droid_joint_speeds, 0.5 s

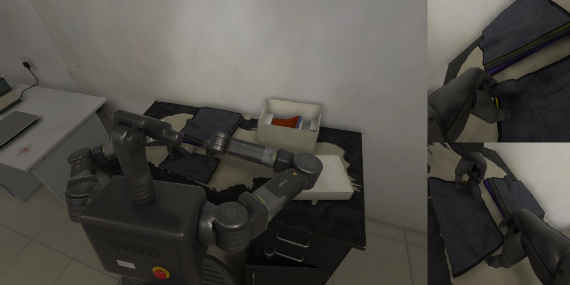R joints 89 40 -79 125 53 -74 61, 468 -46 65, -3 8 -100, 90 45 1, 46, tips 15 5 124, 15 89 126, 6 43 75, -10 40 66, -21 39 59. L joints 75 45 -68 117 41 -84 64, 532 157 24, 0 0 -100, -100 2 0, 35, tips 15 -12 125, 15 -80 127, 7 -44 71, -10 -41 63, -21 -39 57. Torso joints 149. Base. Camera -209 -303 870, 68 23 -70, 22 -97 -10

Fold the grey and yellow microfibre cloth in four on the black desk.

[0.00, -0.01, 0.00, -0.05, 0.05, 0.06, -0.11, 0.51, 0.000, 0.000, 0.000, 0.000, 0.000, 0.000, 0.000, 0.000, 0.000, 0.000, 0.000, 0.000, 0.000, 0.000, 0.000, 0.09, 0.06, 0.06, 0.07, 0.17, 0.04, -0.26, 0.50, 0.000, 0.000, 0.000, 0.000, 0.003, 0.002, 0.000, 0.001, 0.002, 0.000, 0.000, 0.000, -0.001, 0.000, 0.002, 0.000, 0.000, 0.000, 0.000]
